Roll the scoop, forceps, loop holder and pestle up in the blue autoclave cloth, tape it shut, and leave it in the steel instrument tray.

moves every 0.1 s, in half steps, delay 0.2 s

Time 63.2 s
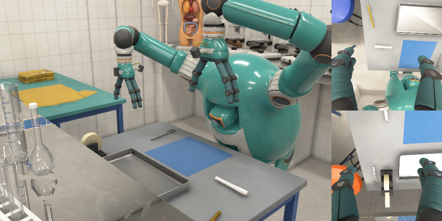C519 R458590552500600500564500423126t500425646i512574647m488574647e455536627 L529558465499600500436499576126t500575645i512426647m488426647e598525453

hold
R500494500 L500494500e495508493
R500480500e489506499 L502480501e487512486
R500462500499500502500e486506497 L502464501499500502500e482506483
R500450500e489498496 L501450503e478496486
R502446501e493484496 L501446503e479486493
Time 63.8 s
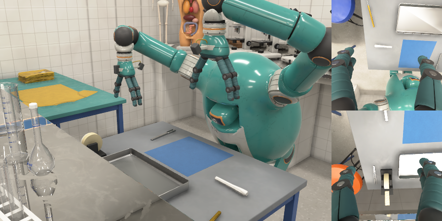C519 R458584552500600500564500423126t500425646i512574647m488574647e454536626 L529552466498600500436499577126t500575645i512426647m488426647e596527451

R502454501500500500500e496478495 L500454500e488476498
R500456500e497474496 L500456500e496464503
R500454500e499472497 L500454500e502456505
R500456500e501470498 L500456500e503454506
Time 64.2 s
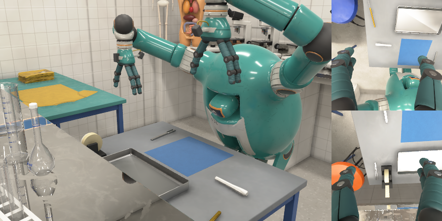C519 R458573552499600500564500423126t500425646i512574647m488574647e453532625 L529541466498600500436499577126t500575645i512426647m488426647e593522450

R500466500e501474498 L500466500e503458506
R499480497e499484497 L497480498e504466505
R499498497501500498500e496504495 L496498495501500498500
R498506499e496512495
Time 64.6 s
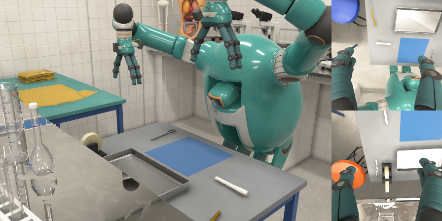C519 R458567552499600500564500423126t500425646i512574647m488574647e453526625 L529534466498600500436499576126t500575645i512426647m488426647e594513452

hold
hold
hold
R500498500 B499500500
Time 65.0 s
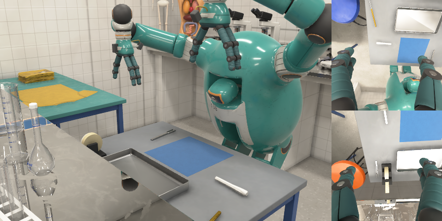C519 R458567552500600500564500423126t500425646i512574647m488574647e452528624 L529535465499600500436499577126t500575645i512426647m488426647e593513452

B491497500
B477491500
B464486499
B459485499
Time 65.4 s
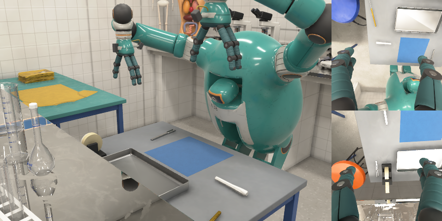C519 R459568555501600501564500423126t500425646i512574647m488574647e454528628 L530536467500600501436499576126t500575645i512426647m488426647e595513455

L502496508 B463487499
B475491500
hold
hold
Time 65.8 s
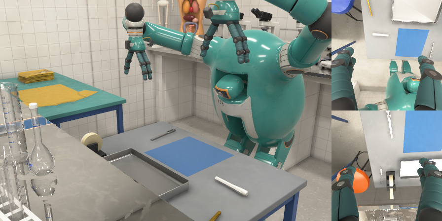C519 R469567571500600500564500423126t500425646i512574647m488574647e463528642 L539535485499600500436499577126t500575645i512426647m488426647e603513469

hold
hold
hold
hold
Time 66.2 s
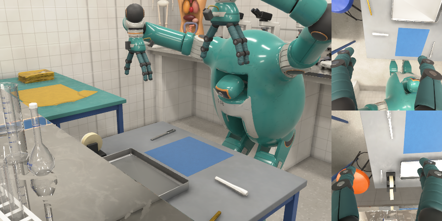C519 R468567570500600500564500423126t500425646i512574647m488574647e462528642 L539535483499600500436499577126t500575645i512426647m488426647e603513469

hold
hold
hold
hold
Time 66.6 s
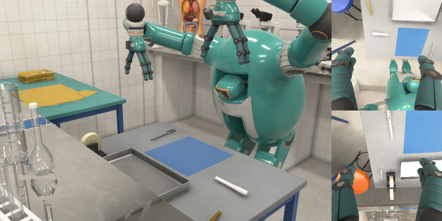C519 R468567570500600500564500423126t500425646i512574647m488574647e462528642 L538535483499600500436499577126t500575645i512426647m488426647e603513469

E505498
E520493
E539487
R500500500 L500500500 E547485
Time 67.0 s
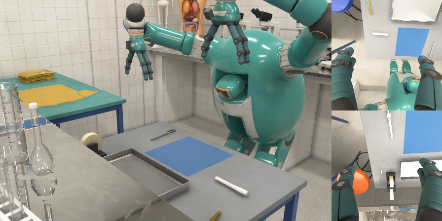C519 R468567570500600500564500423126t500425646i512574647m488574647e462528642 L539535483499600500436499577126t500575645i512426647m488426647e603513469

E536488
hold
hold
hold
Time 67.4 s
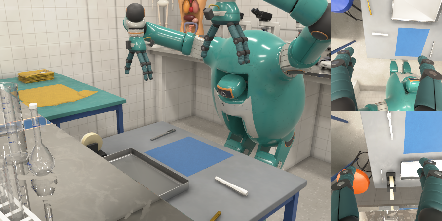C519 R468567570500600500564500423126t500425646i512574647m488574647e462528642 L539535483499600500436499577126t500575645i512426647m488426647e603513469

hold
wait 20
R504508501t500504500i500496500m500496500 L499514492t500496500i500504500m500504500e508498499
R509518505500498500500t500512500i500488500m500488500 L496528483500498500500t500488500i500512500m500512500e514498499
R512528507i500489500m500489500 L495540475500496500500t500488500i500512500m500512500e518496500
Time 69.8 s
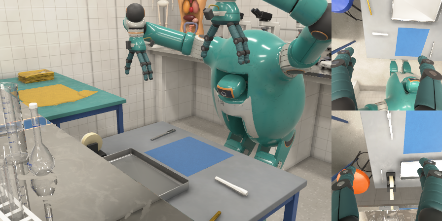C519 R468567570500600500564500423126t500425646i512573647m488573647e462528642 L538536483499600500436499577126t500575645i512426647m488426647e604513469

R513532506500498500500t500510499i500490499m500490499 L495546472500496500500t500490500i500511500m500511500e515502497
R513534506t500507499i500490499m500490499 L493550471500496500500t500493500i500511500m500511500e512514492
R515532507500498500500t500506500i500489500m500489500 L492550469t500495500i500511500m500511500e508518491
R515534507t500506500i500488500m500488500 L492552469500496500500t500495500i500511500m500511500
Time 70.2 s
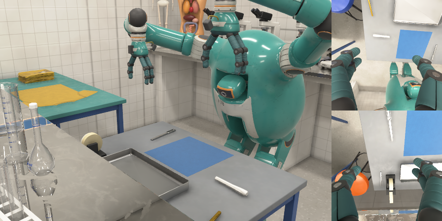C519 R471574572500600500565500424100t500440645i512557647m488557647e462530644 L537546477499600500434499575100t500560646i512443647m488443647e607513468

R515534507500498500500t500507500i500487497m500487497 L493550471t500494500i500511498m500511498
R515534507500498500500t500508500i500488493m500488493 L494548469500496500500t500492499i500511493m500511493
R515534507500498500500t500508500i500486485m500486485 L494550469500496500500t500491499i500512487m500512487
R516534506500498500500t500508498i500488487m500488487 L493550468500496500500t500491497i500512486m500512486
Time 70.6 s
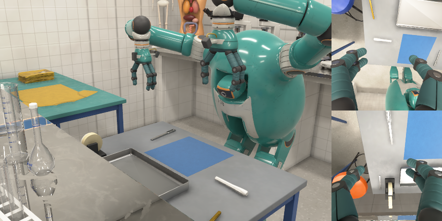C519 R474581573500600500566500425079t500447645i512543645m488543645e462532646 L536555471500600500432499574081t500554646i512455646m488455646e607518466

R516534506500498500500t500509494i500490492m500490492 L493550471500496500500t500491494i500511491m500511491
R515532507500496500500t500509490i500491497m500491497 L493550471499496502500t500491491i500511496m500511496
R515532507t500512486i500494499m500494499 L493550471499496502500t500488488i500508499m500508499
R515532507t500511490 L493550471500496500500t500489490
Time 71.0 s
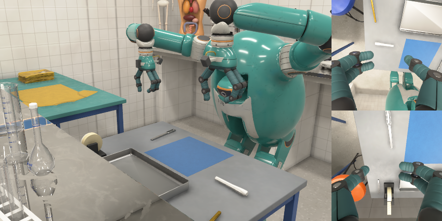C519 R477589575500600500568500426050t500460640i512527631m488527631e462535647 L534567464499600500430499571051t500540640i512473631m488473631e607523465

R515534507498498499500t500509494 L493550471500496500500t500492494
R515534507t500506498i500499500m500499500 L492550469t500494498
R515534507500498500500t500505500 L493550471500496500500t500495500i500501500m500501500e493514496
R515534507 L493550471t500495500e491516495
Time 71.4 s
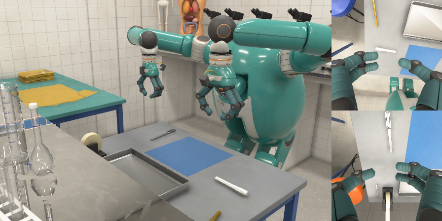C519 R480595576500600500569500427035t500472629i512524630m488524630e462537648 L533577458499600500428499569035t500529630i512477631m488477631e606527463

R513532506500498500500e500508500 L492548469500496500500t500495499i500501499m500501499e490526494
R515534507t500501500 L493552471498496499500t500495498i500503499m500503499
R516532506500496500500 L492548469499496502500t500499500i500501500m500501500
R518536507 L493554471500496500500i500499501m500499501
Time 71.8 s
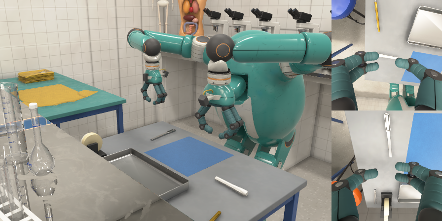C519 R483602577500600500570500428030t500475630i512523630m488523630e461539649 L531587452500600501426499567028t500523629i512478630m488478630e604532462

R515532507500498500500 L493548471t500502501
R515534507500498500500 L494550469500496500500i500499500m500499500
R515534507 L493550471499496502500
R513532506500498500500 L493550471499496502500
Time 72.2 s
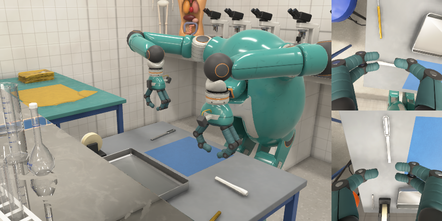C519 R487610579500600500571500430030t500476629i512523630m488523630e461543648 L529598445500600501424500565028t500523630i512478631m488478631e601538462

R515532507 L494550469498496499500
R515534507500498500500 L493550471498496499500
R515536507498498499500 L492550469500496500500
R512538505 L492550469500496500500
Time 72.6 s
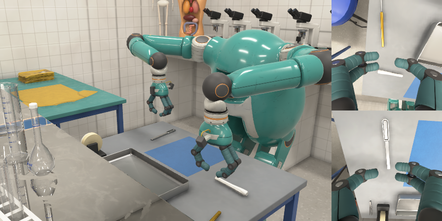C519 R490618581500600500572500431030t500476629i512523630m488523630e460547648 L528610438500600500422500562028t500523630i512478631m488478631e597543462

R510544503500498500500 L495550472
R506552502e498524490 L495552478499498502500
R503556500 L494556482499498502500
R500552500 L498558490
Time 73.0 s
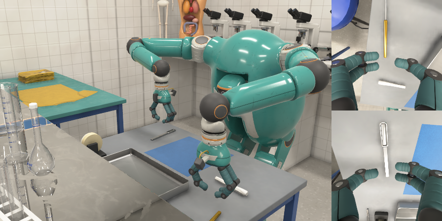C519 R492626581500600500573500432030t500476629i512523630m488523630e460552647 L526620432500600500421500561028t500523630i512478631m488478631e593550463

R500542500 L500556494
R500524500 L500552500
R502508501 L500542500
L500522500
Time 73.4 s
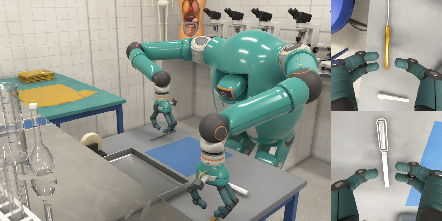C519 R492636582500600500573500432030t500476629i512523630m488523630e460558646 L526632430500600500420500560028t500523630i512478631m488478631e590557464

L500506500
hold
hold
R500502500 L502502501
R499510504500498500500 L505510504500498500500
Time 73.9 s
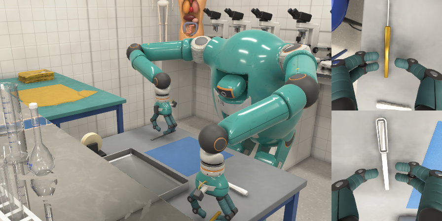C519 R493636582500600500573500432030t500476629i512523630m488523630e460558646 L526636430500600500420500560028t500523630i512478631m488478631e589558464

R501518508 L508518506
R499518507500498500500 L506520505500498500500
R499514502 L500516503
R500512500 L499514502
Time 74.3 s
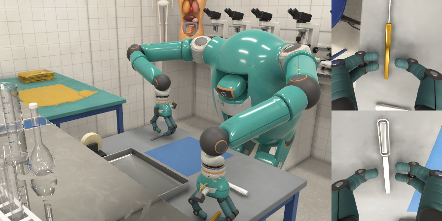C519 R492639583500600500574500433030t500476629i512523630m488523630e460559647 L527639431500600500419500559028t500523629i512478630m488478630e591560464

R500512500
R498510499 L500510500
R498508499 Li500500501m500500501
hold
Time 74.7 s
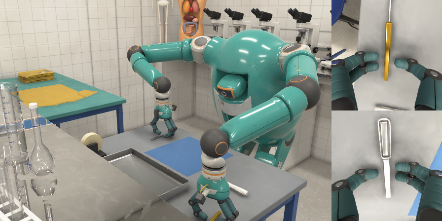C519 R493641583500600500574500433030t500476629i512523630m488523630e461560646 L527639431499600500419500559028t500523629i512478630m488478630e590560464

R498506499m500500501 L500508500
Rt500500501i500500501 Lt500501502i500500502m500500502
hold
Li500499502m500499502
Ri500501502
Rt500504501i500497501m500497501 Lt500496501i500504501m500504501
R498504499i500496501m500496501 L500506500t500495500i500505500m500505500
R498502499t500504501i500496501m500495501 L500504500i500505500m500505500
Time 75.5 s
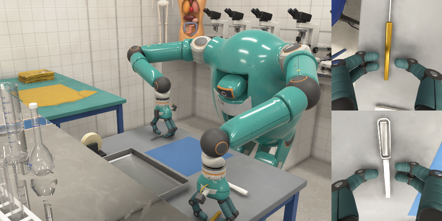C519 R493641583500600500574500433026t500478629i512521630m488521630e460560646 L527639431499600500419500559024t500521630i512480631m488480631e590560464

Rt500503500i500495500m500495500 Lt500497500i500505500m500505500
Rt500503500i500495500m500495500 L500502500t500498500i500505500m500505500
R499502502i500495500m500495500 Lt500497500i500505500m500505500
Rt500503500i500495500m500495500 Lt500497500i500505500m500505500
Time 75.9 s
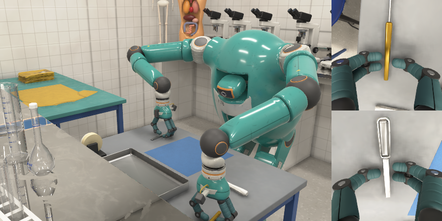C519 R493641583500600500574500433017t500482629i512516630m488515630e460560646 L527639431500600500419500559014t500517629i512486630m488486630e590560464

R500500500t500503500i500495500m500495500 Lt500496500i500505500m500505500
Rt500504500i500495500m500495500 Lt500496500i500505500m500505500
R498502499t500504500i500495500m500495500 Lt500501500i500500501m500500501
Rt500500499i500500499m500500499 Lt500499499i500501499m500501499
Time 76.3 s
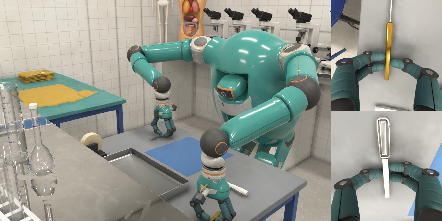C519 R493641583500600500574500433008t500485630i512510631m488510631e460560647 L527639431500600500419500559008t500515630i512490631m488490631e590560464

Rt500502499i500499499m500499499 Lt500497498i500502498m500502498
Rt500504497i500498498m500497498 Lt500495497i500503498m500503498
Ri500497499
Rt500505498i500496498m500496498 Lt500495498i500504498m500504498
Li500504499
